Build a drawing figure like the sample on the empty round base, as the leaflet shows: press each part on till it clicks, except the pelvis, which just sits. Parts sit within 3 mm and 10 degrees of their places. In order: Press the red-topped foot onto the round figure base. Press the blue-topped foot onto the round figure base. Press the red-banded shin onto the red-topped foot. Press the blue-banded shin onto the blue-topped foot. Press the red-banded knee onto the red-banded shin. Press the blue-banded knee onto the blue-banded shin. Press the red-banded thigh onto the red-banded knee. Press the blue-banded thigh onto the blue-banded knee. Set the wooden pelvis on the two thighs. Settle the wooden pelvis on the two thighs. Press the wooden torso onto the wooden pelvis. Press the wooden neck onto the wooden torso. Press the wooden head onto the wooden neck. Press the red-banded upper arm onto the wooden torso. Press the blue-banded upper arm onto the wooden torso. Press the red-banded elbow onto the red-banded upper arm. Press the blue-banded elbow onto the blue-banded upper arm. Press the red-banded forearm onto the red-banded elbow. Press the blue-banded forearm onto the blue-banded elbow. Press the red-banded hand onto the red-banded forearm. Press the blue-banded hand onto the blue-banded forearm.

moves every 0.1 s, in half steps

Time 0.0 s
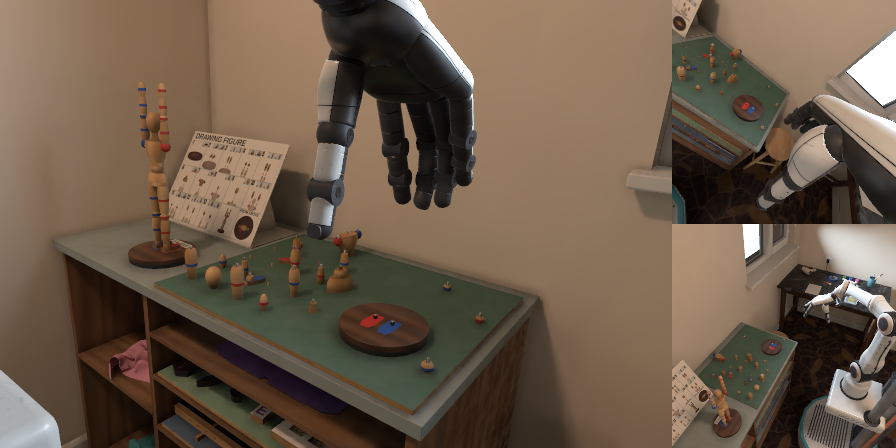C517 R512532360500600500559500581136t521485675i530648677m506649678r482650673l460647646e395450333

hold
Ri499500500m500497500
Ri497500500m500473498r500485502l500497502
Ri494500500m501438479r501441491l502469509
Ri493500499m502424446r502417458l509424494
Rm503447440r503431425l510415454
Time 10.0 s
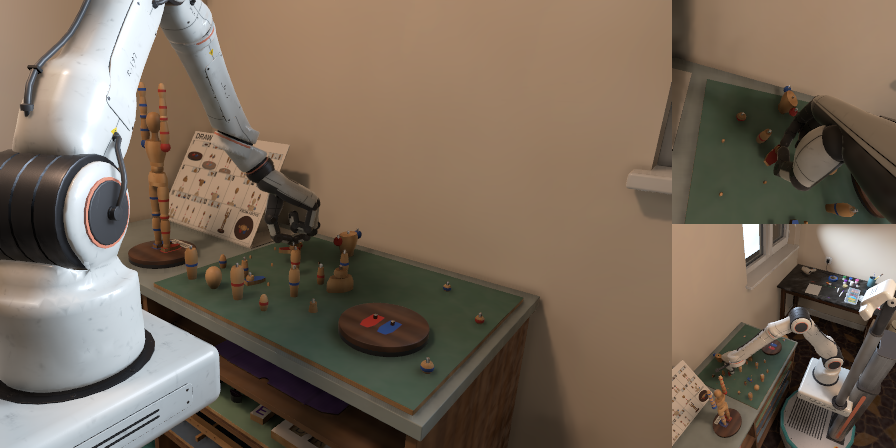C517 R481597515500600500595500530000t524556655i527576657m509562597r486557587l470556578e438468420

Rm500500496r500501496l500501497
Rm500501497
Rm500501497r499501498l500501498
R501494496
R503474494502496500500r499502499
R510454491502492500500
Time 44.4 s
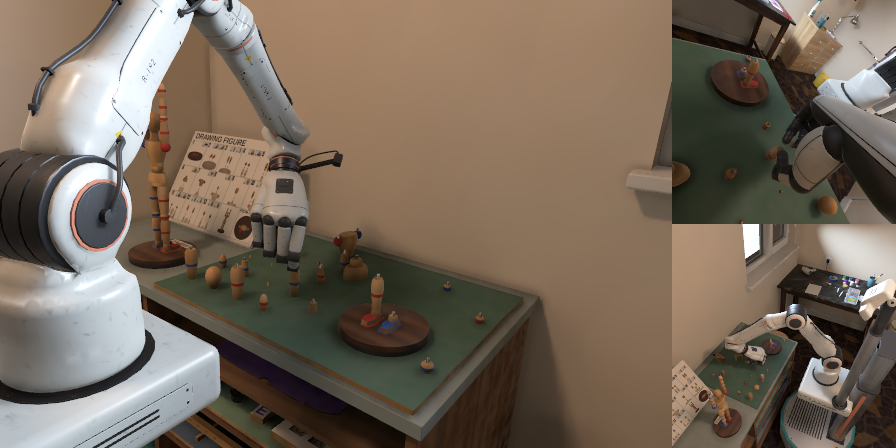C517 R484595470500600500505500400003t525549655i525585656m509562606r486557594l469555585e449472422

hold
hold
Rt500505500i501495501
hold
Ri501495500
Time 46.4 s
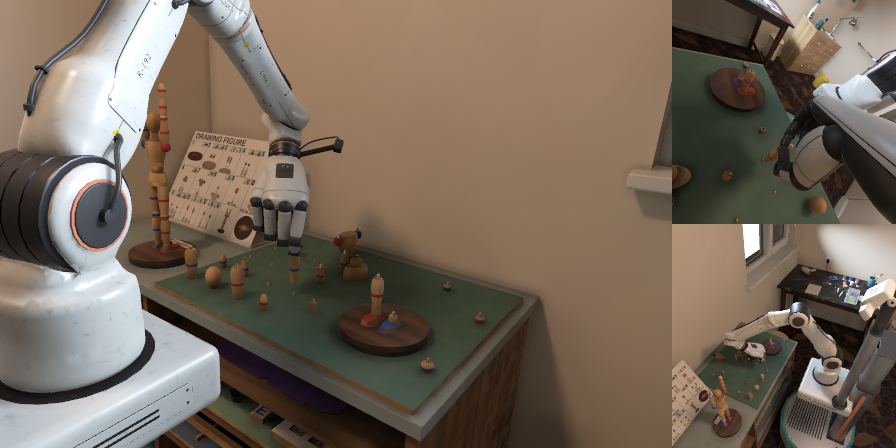C517 R484587469500600500505500400000t524555655i527575657m510563593r486559583l470558575e448469419

R505468493
R519452481498502500500
R542448465
R561452451i501495497m500501499r499501499l500500499
R568454443498502500500t501505498m500501498r499502498l500501498
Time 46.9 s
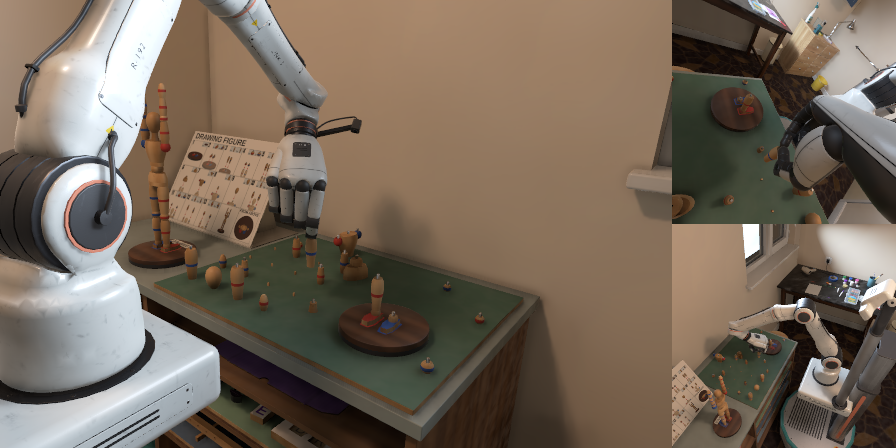C517 R494574461500600500504500400000t524555655i527575657m510563593r486560582l469558575e449464411

R571454439496502497500t501506498i501494497m500501497r499501497
R573456439t501507497i501493496r500501498l500501498
R571456439496502497500r500501498
R571456441494502499500t501508496i502492495m500500499
R573462439
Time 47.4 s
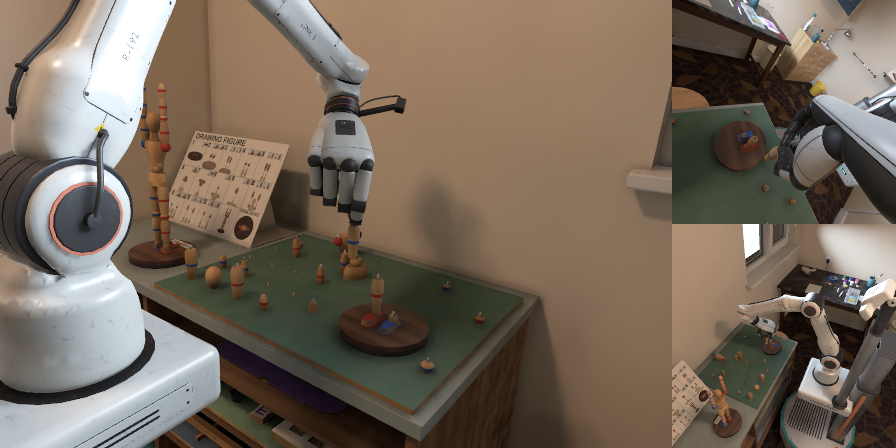C517 R514562445500600498503498400000t525556655i527575657m510564590r486561580l469560572e453460401

R575472438496502497500i501492495
R571498441
R561536449494502497500
R545566463
R524580480
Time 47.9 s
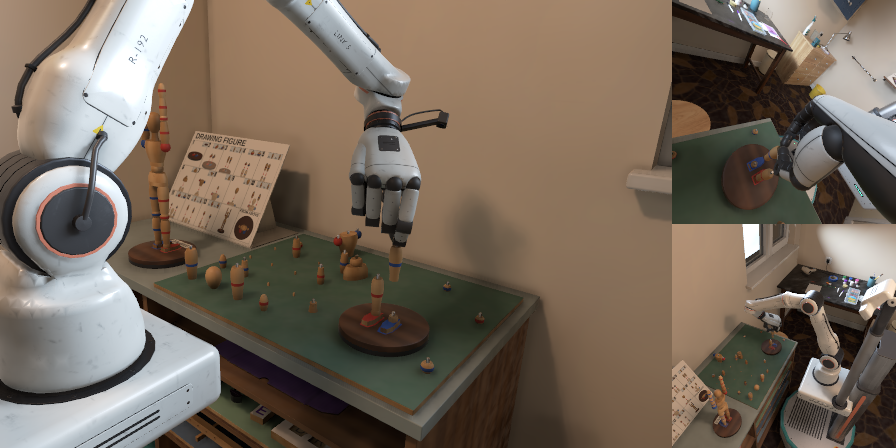C517 R530570432500600496502496400000t525556655i526575657m510564589r486561579l469560572e460461399

R508572491
R499556496
R498532498
R498512500500500498500
hold
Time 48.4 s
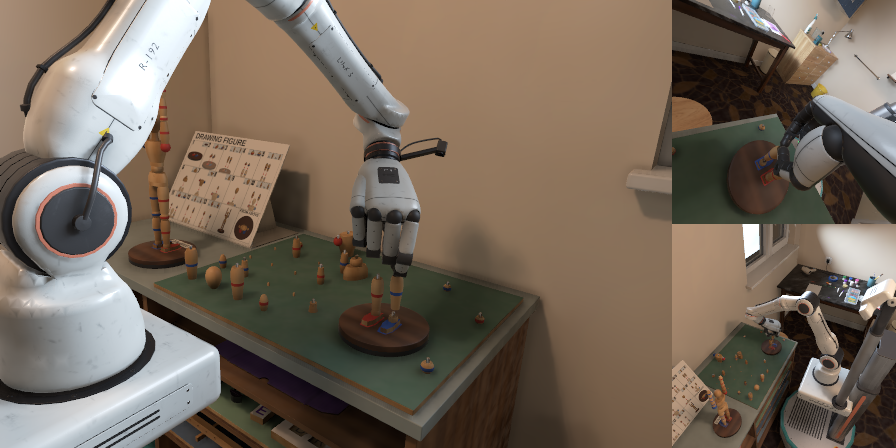C517 R530580431502600495501495400000t525556655i526575657m510564589r486561579l469560572e463465403

Rt501505498i501494497
Rt501503499i501496498
R498502498502500500500m500500501r500500501l501499501
R498506500504500501500t500504498m500499502r500499502l501499502
R498506500504500501500
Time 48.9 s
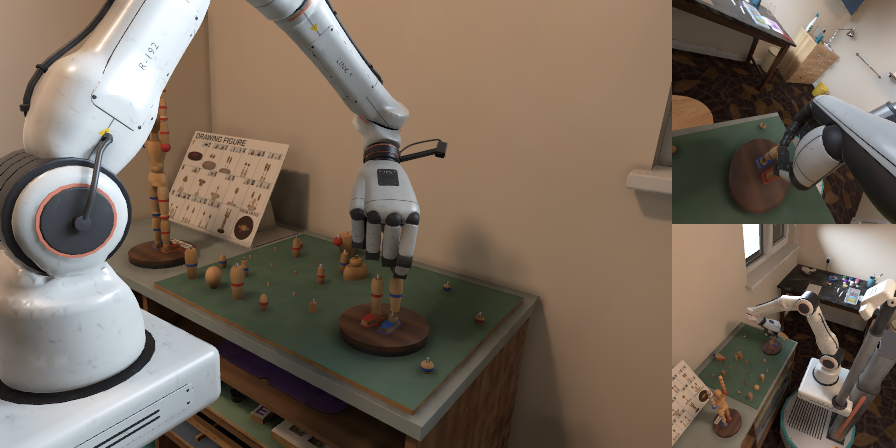C517 R530581432501600496502496400000t525555655i527575657m510563591r486560581l469559574e463464402

R498504498
R498504498
R498504498m499500501r500500501
R500506500
R500508500
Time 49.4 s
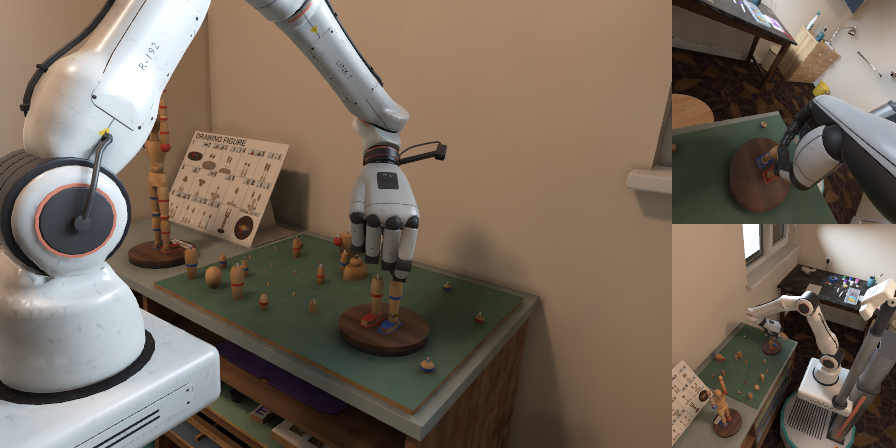C517 R530583432501600497501497400000t524555655i527575657m509563592r486560582l469559574e464465403

R498508498t501505498i501495497m500501500r500501499
R498508498m500501499r500501498l500500499
Rt501506497i501494497m500501498l500501498
Rt502507497i501493497r499501498
R498506498t502508497
R498502498m500500499
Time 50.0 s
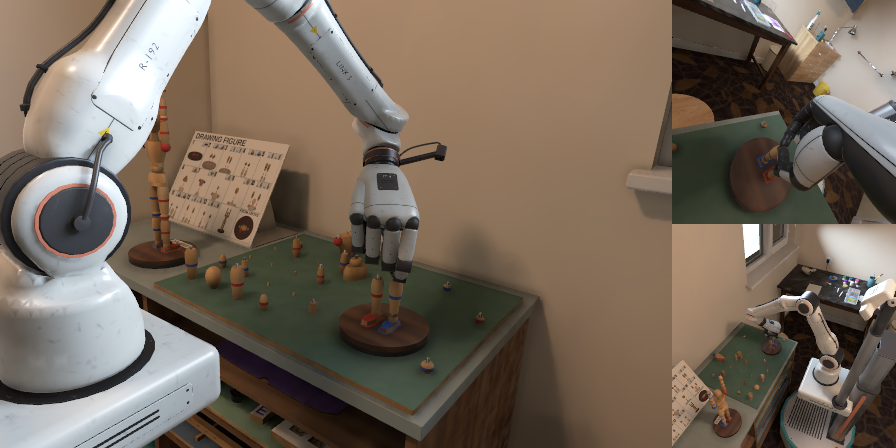C517 R530583432502600497501497400000t524555655i527575656m509564590r485561580l469559573e464465403

R498496498r500500499
R500494498
R500494498
hold
hold
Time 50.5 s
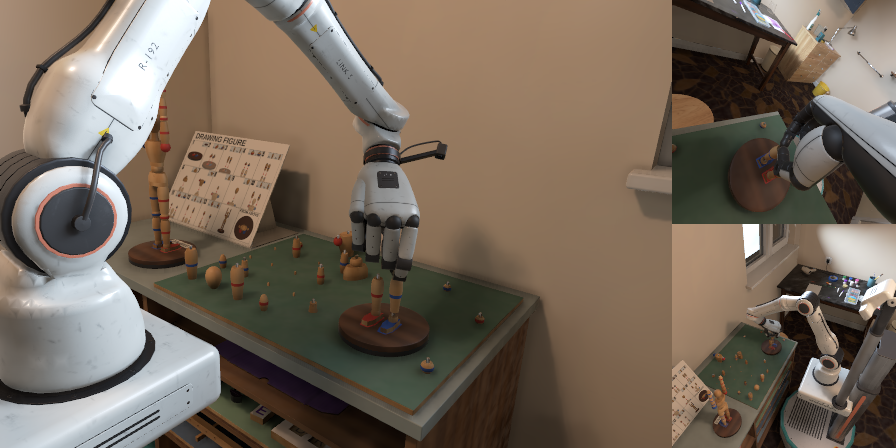C517 R530582432501600497501497400000t524556655i527575657m509564589r486561579l468559572e463464402

hold
hold
hold
R498498500
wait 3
R498498498504500501500
R496496497
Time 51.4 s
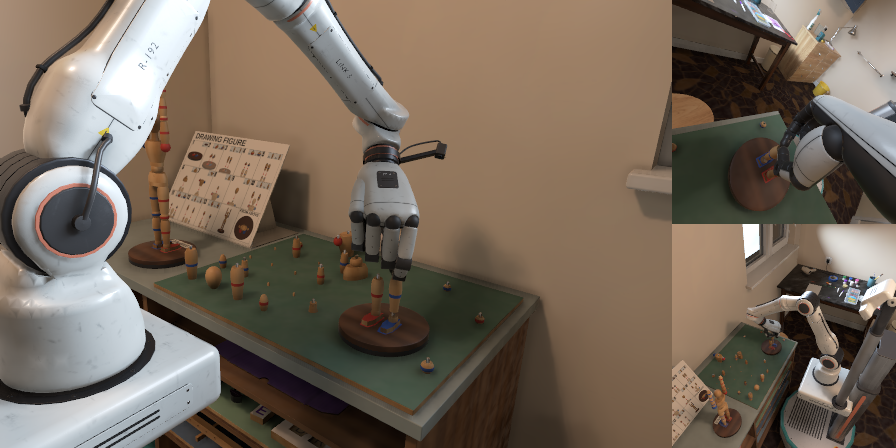C517 R530582432501600498501498400000t524556655i527575657m509564589r486561579l468559572e463464402

R498498498
R498502500502500500500
R498504498
R498504498
R498506498t502508495
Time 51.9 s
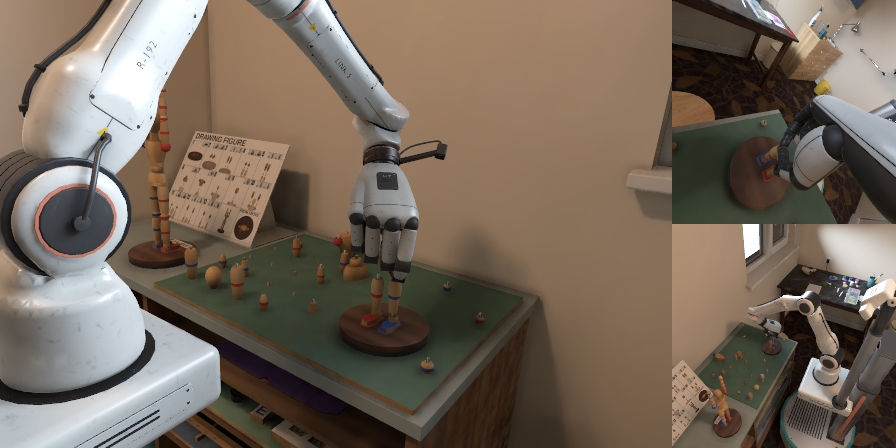C517 R530583432501600499501499400000t524556655i527575657m509564589r486561579l468559572e463464402

R500508498
hold
hold
R498498500
hold
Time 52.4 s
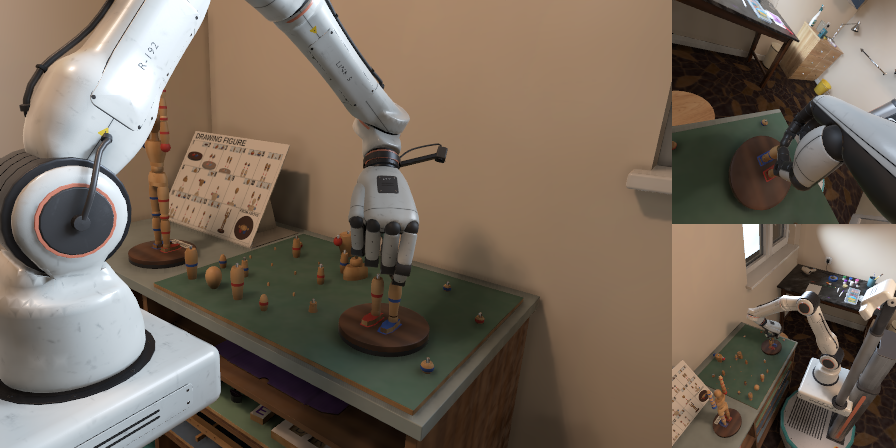C517 R530584432501600499501499400000t525555655i527575657m509564589r486561579l468559572e464464402

Rt502511494i502491495m500500501r500500501
R498504498t503518489i503484490m500499502r500499502l501499501
R498508498t504525485i505477485m500500501r500500501
R498510498t504526484l501500500
R498516498m500501499r500501499
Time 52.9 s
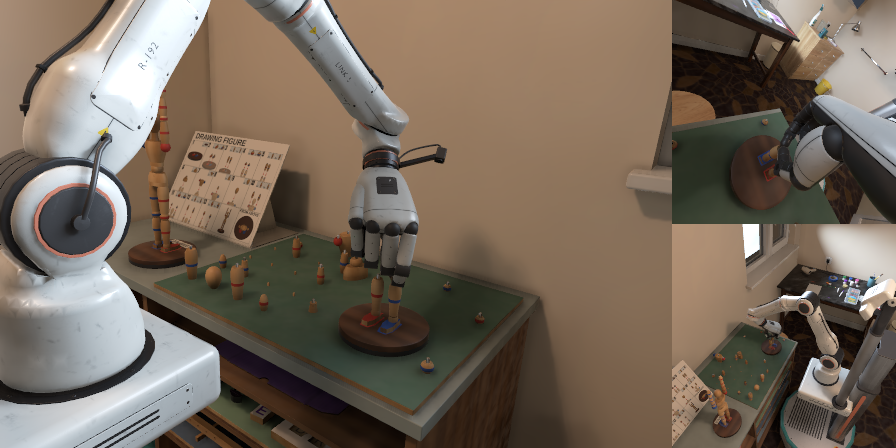C517 R530584432501600500502500400000t524556655i526575657m509564590r486561581l469559573e464464402

R498520498
R498522498t504525485i505476484m500500499r500500499
R496522497
R496522497
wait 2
R498516498t502513494i502487493
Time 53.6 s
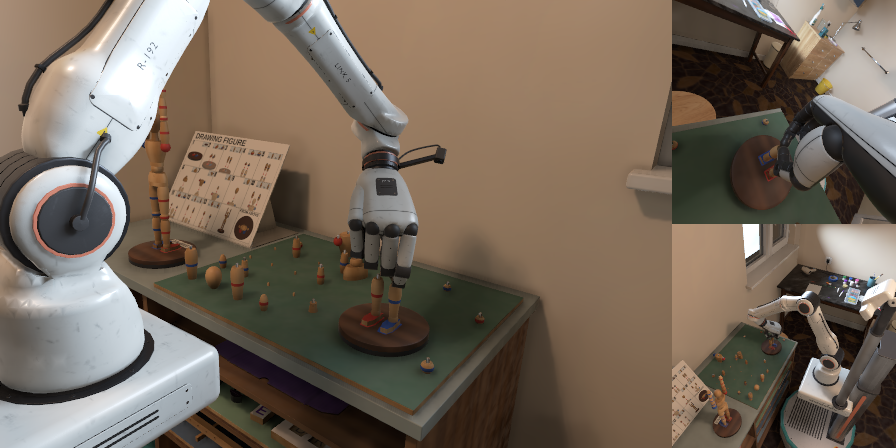C517 R530585432502600500501500400000t524555654i527575656m509564589r486561580l469559573e464464402

R498510498t500501500i500499500
R498506498t500499500i500501500
R498502498t500498500i500502500
R498498498t500497500i500503500
R498494500t500497500i500503500
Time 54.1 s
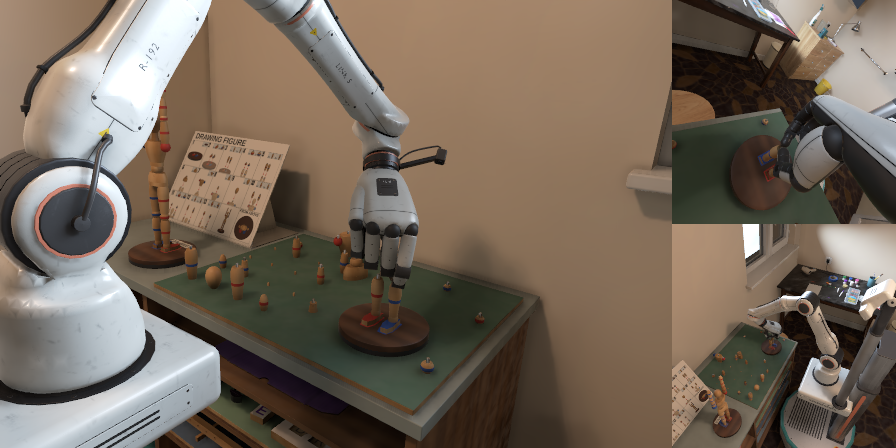C517 R530585432501600499501499400000t524553654i527578656m509564589r486561580l469559573e464465402

R498476500t500495500i499507500m500499506r500499502l501498503
R495458505500496500500t500497500m500499508r500495505l501496505
R485460530500482500500m500500508r500497509l501498508
R474474557500470500500m500500503r500499506l500499505
R468492572500466500500m500500503r500499504
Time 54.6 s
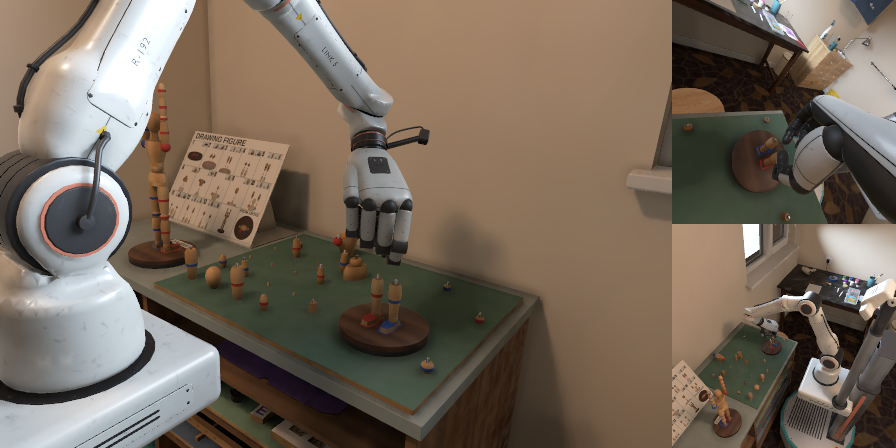C517 R526577441501600500517499402003t524549654i526585656m509563598r486557589l469556580e459462402

R465504575500464500500m500500503r500500503l500500502
R465510575500464500500m500500503r500500503l501500502
R465510577502464500500m500500503r500500503l501500502
R465512577502464500500m500500503r500500503l501500502
R465510575502464500500m500500503l500500502
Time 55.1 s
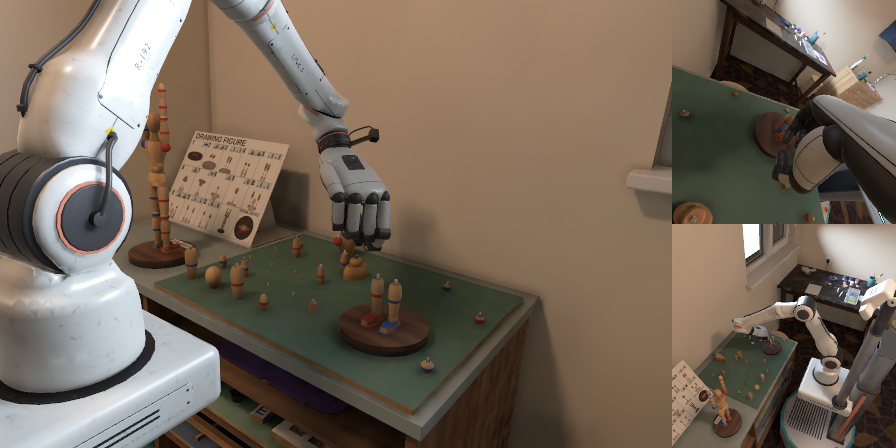C517 R516580462501600499550498413003t524549654i526585656m509562602r486557593l470556583e453464409

R465510575504464501500m500500503
R465510575504464501500
R465510575502466500500
R465508575502466500500m500500501
R465510575504464501500
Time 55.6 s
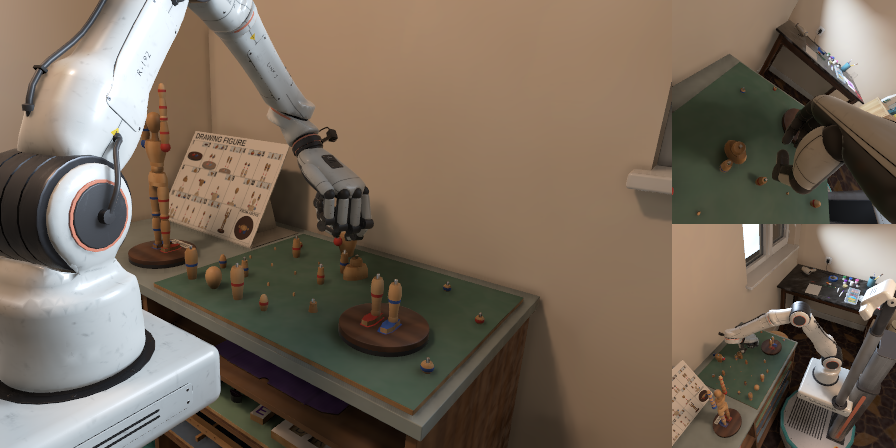C517 R507583484501600499576499435003t524549654i526585656m509562605r486557594l469556584e448468417

R467508576504464501500
R467510576502464500500
R467508578502464500500
R465510575504464501500
R467510576504464501500
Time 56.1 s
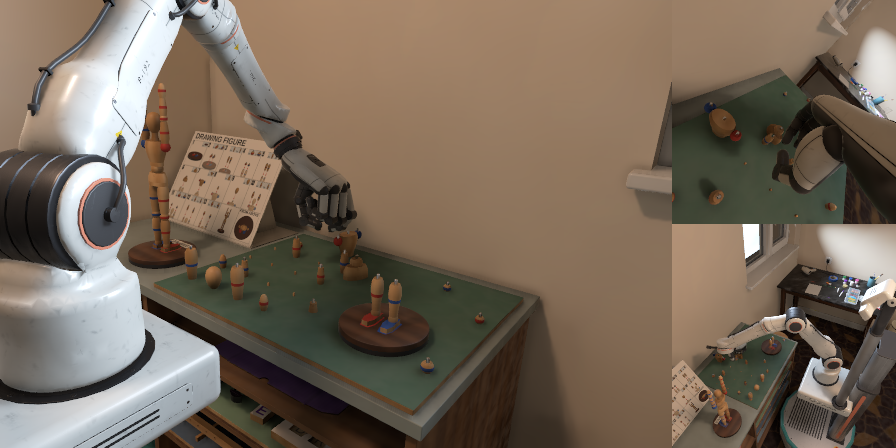C517 R498586506501600499593499464003t524549654i526585656m509562605r486557594l469556584e444472424

R467510576504464501500
R467508576502464500500
R467508576502466500500
R467508576504466503500
R467508576504464503500
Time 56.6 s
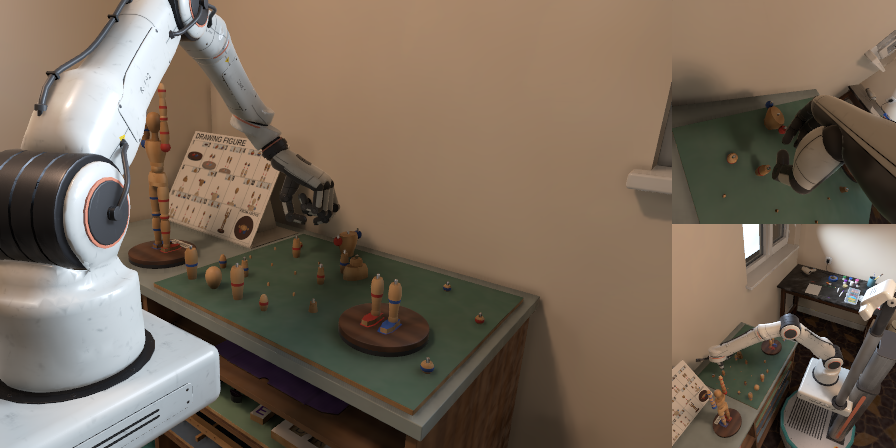C517 R488589528500600499600500497003t524549654i526585656m509562605r486557594l469556584e440479431

R469510574504464501500
R470520570504464501500
R474528560504468501500
R486534534504480501500
R496534510504490501500
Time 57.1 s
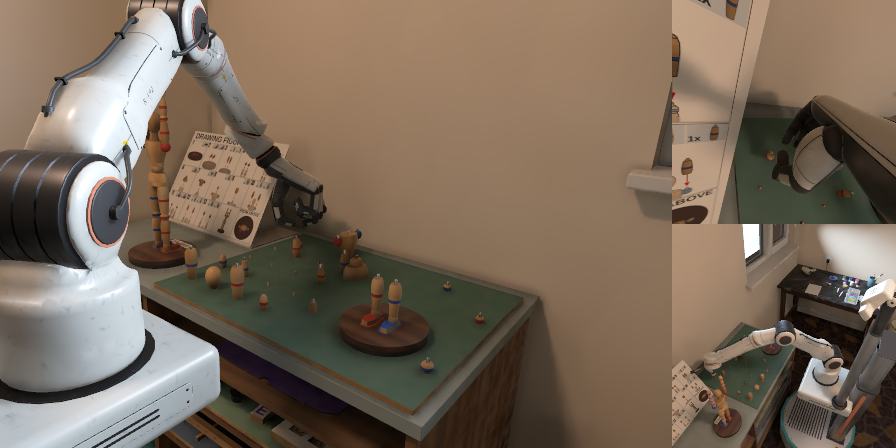C517 R482595543501600499597500523003t524549654i526585656m509562605r486557594l469556584e439486438

R502522498
hold
R502498498
hold
R500500498
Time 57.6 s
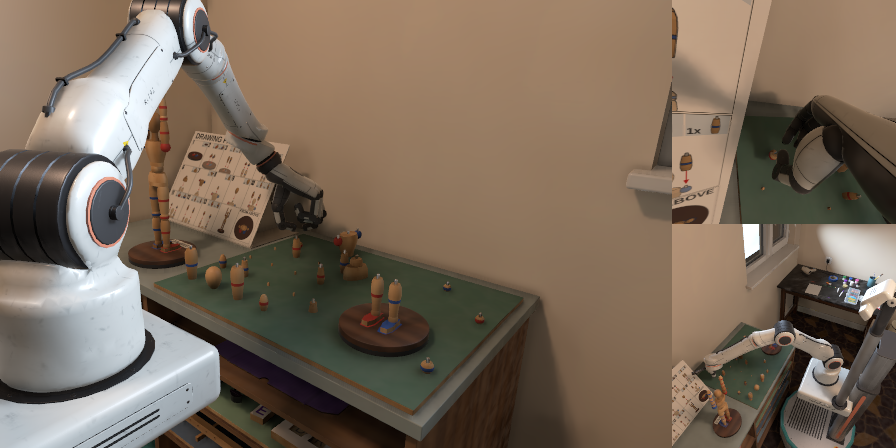C517 R482599543500600500597500524003t524549654i526585656m509562605r486557594l469556584e439487438

R501512496
R501528494
R503532494
R503524496
R500510498
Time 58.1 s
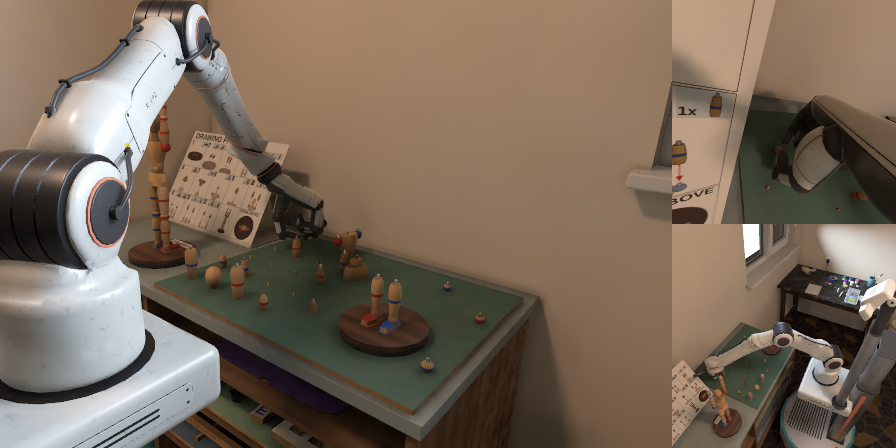C517 R482605543500600500597500524003t524549654i526585656m509562605r486557594l469556584e439490440

hold
hold
Rt500502500i500498500
Rt500505500i500496500
Ri500496500
R501498496t500504500i500495500
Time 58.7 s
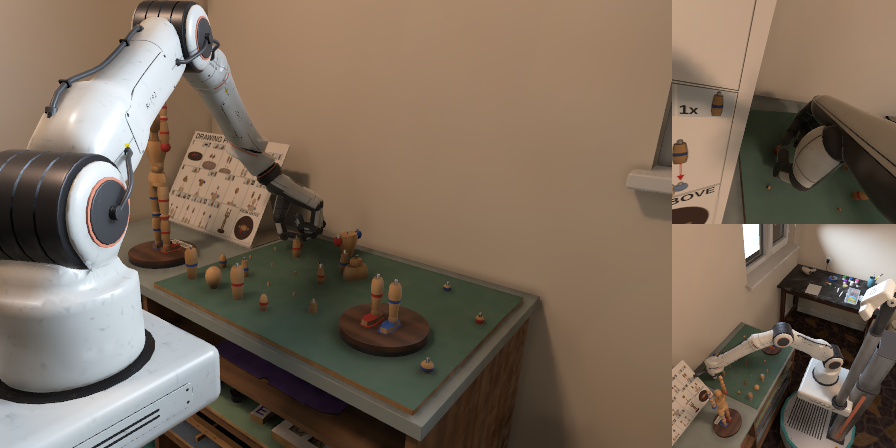C517 R482605543500600500597500524000t524553654i526582656m509562605r486557594l469556584e439490440

Rt500503500i500495500
R500498498t500503500i500495500
Rt500503500i500495500
Rt500503500i500496500
Rt501501499i501498499m500500499r500500499
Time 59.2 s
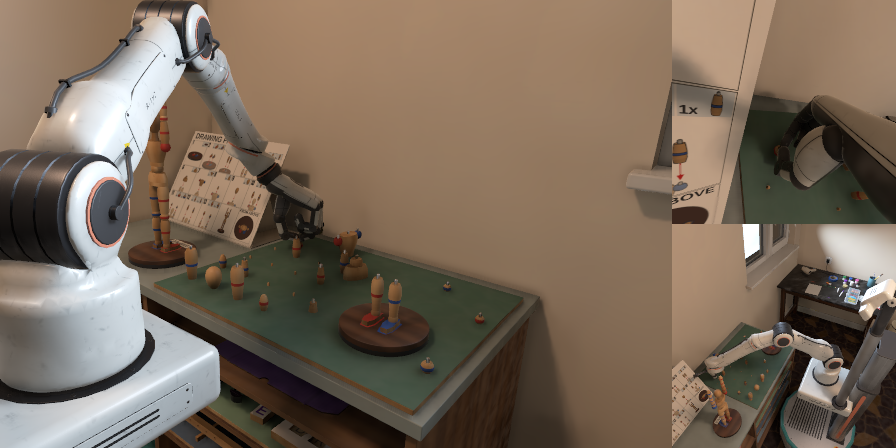C517 R482605543500600501597500524000t524556655i526576658m509562605r486557594l469556584e439490440

Rt501504497i501496497m500500496r500500496l501500497
Rt501507496i501494496m500499495l501501496
R500492498t501507496m500500495r500500496
R500484498t501508496i501493496m500500495r500500496l501501496
R500476498m500500496r500500496
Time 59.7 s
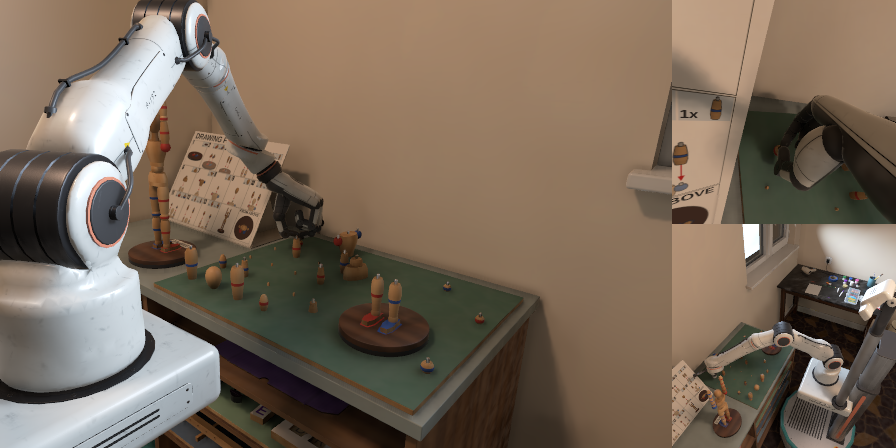C517 R482603543500600501597500524000t524556655i526576657m510562598r486557588l470557579e439489440

R500470498m500500496r500501496l500501497
R500468498m500500496r500501496l500501497
R500470498m500500496r499501496l500501497
R500482498m500500496r499501496l500501497
hold
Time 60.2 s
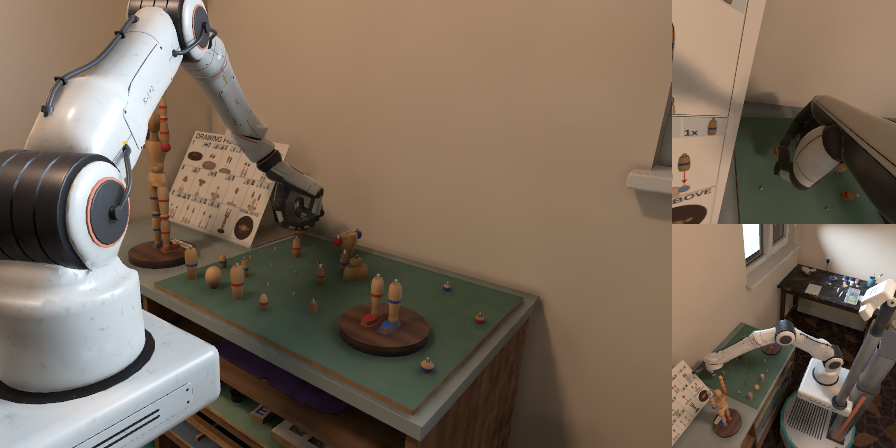C517 R482597543500600501597500524000t524556655i526576657m510562591r486558582l469559574e439486438

Rm500501497r500502498l500501498
hold
hold
Rm499501499r499502499
R503496496
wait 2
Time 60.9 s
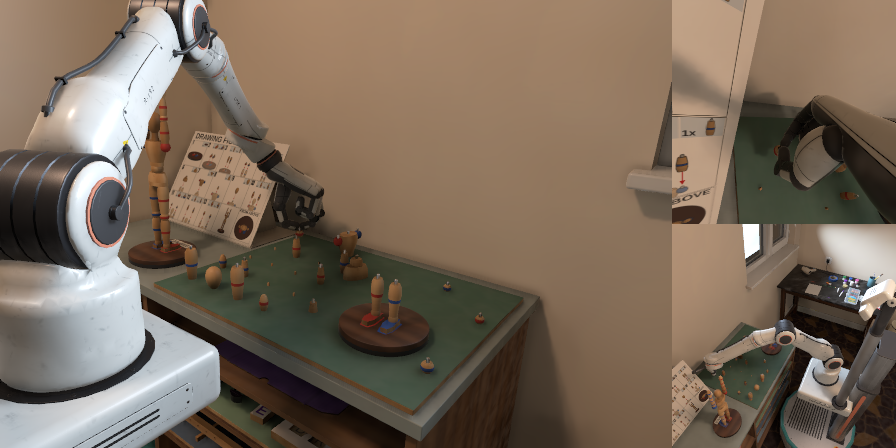C517 R482597543500600501597500524000t524556655i526576657m509564589r485561580l469560572e439486438

hold
R502476490500506500500
R508458479500512500500
R519454450500522500500
R531466422500530500500
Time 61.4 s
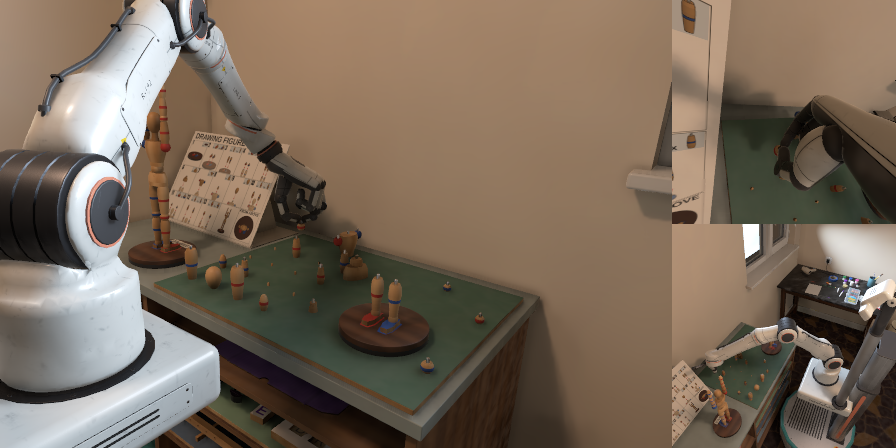C517 R484591537500600501599500515000t524556655i526576657m509564588r485561580l469560572e439482434

R538472407500536500500
R539476401498538502500
R539478401498536502500
R539478401498536500500
R539478401496538499500
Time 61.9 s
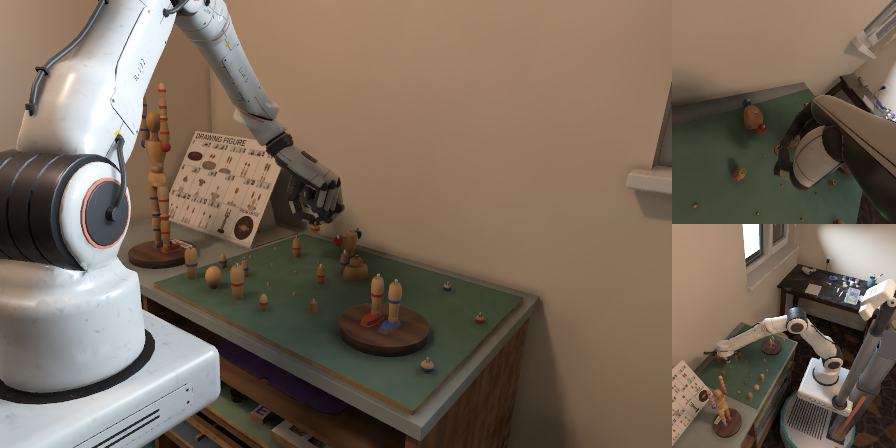C517 R494584512500600502598500481000t524556655i526576657m509564588r485561580l469560572e442470422

R539478399496540501500
R539478399496538501500
R541478399496538499500
R539478401496536499500
R539480399496538499500
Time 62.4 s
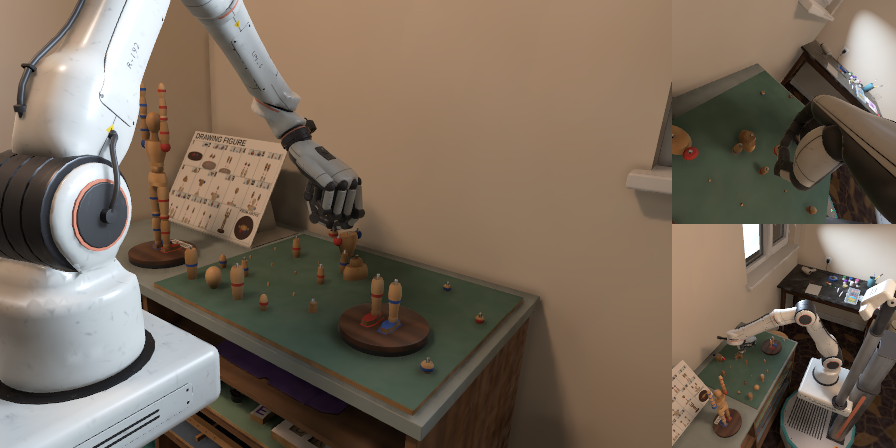C517 R505579485500600501586501448000t524556655i526576657m509564588r485561580l469560572e445463411

R539478399498538500500
R539478401498538500500
R539478399496538501500
R539480399496538501500
R539478399498538500500
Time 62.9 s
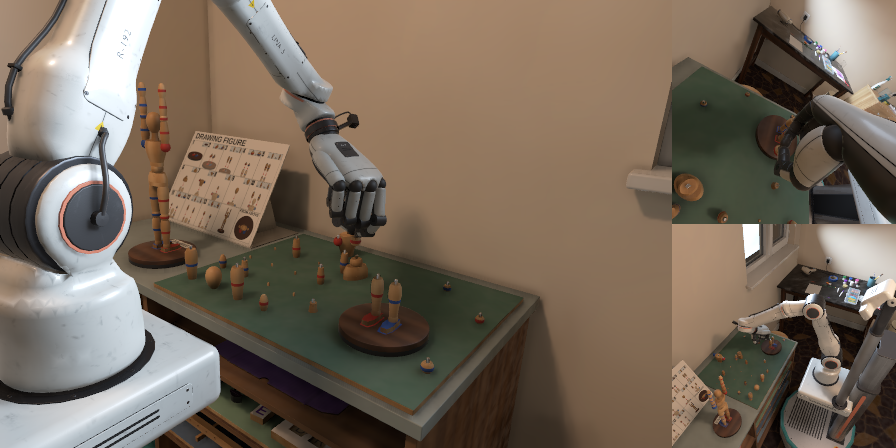C517 R515573458500600501562501422000t524556655i526576657m509564588r485561580l469560572e448458400

R539480401498538500500
R535494411496536499500
R531510426496532499500
R516526456496518499500t502508496i501494497
R505534483498506500500
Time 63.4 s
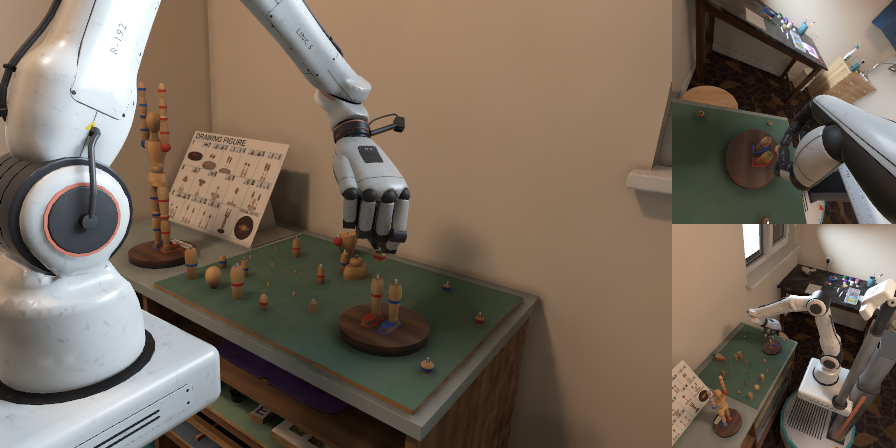C517 R523573437500600501537501407000t524556655i526576657m509564588r485561580l469560572e451457394

R501524496498502500500
hold
hold
hold
R500502502498500500500
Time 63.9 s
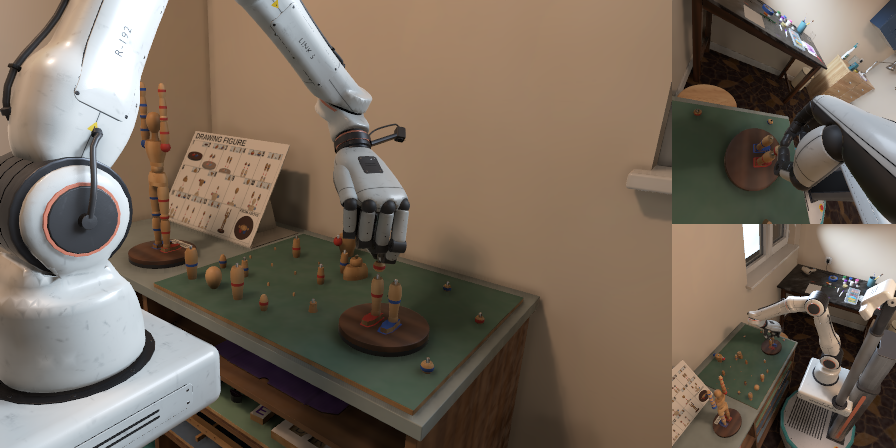C517 R523577436500600500537500407000t524556655i526576657m509564588r485561580l469560572e453458396

R499506504494500499500
R500508502
R498506500
R498504498
R498506498
